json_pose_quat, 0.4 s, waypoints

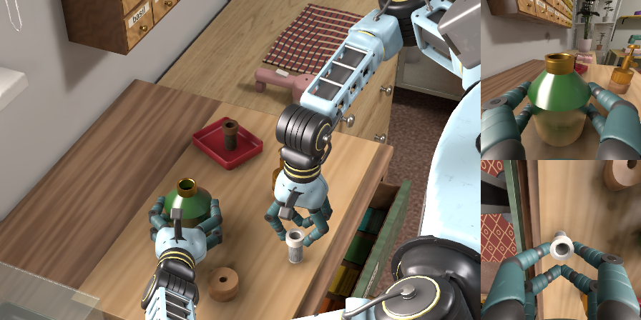R 351 -130 76, 0 1 -100, 100 7 0, 24, tips 18 -19 129, 19 21 131, -19 5 125, -19 -5 125. L 545 -94 72, 34 -93 -16, -94 -34 0, 76, tips 19 44 131, 19 -48 131, -19 -47 131, -19 45 131. Camera 22 765 1073, 33 -67 -66, -91 -42 -2
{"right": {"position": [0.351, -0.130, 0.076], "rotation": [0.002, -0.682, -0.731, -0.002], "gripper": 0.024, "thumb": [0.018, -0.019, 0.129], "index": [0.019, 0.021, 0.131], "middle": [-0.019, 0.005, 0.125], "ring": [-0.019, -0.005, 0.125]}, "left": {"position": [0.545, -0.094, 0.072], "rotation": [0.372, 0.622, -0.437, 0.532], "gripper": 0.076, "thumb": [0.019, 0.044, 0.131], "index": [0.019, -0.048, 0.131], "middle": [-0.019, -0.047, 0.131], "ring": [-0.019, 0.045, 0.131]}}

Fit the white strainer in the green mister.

{"right": {"position": [0.361, -0.129, 0.128], "rotation": [0.001, -0.684, -0.729, -0.002], "gripper": 0.009, "thumb": [0.018, 0.011, 0.114], "index": [0.019, -0.025, 0.100], "middle": [-0.019, -0.022, 0.105], "ring": [-0.019, 0.022, 0.106]}, "left": {"position": [0.545, -0.094, 0.073], "rotation": [0.372, 0.624, -0.435, 0.532], "gripper": 0.062, "thumb": [0.019, 0.008, 0.124], "index": [0.019, 0.007, 0.115], "middle": [-0.019, 0.007, 0.115], "ring": [-0.019, -0.007, 0.115]}}
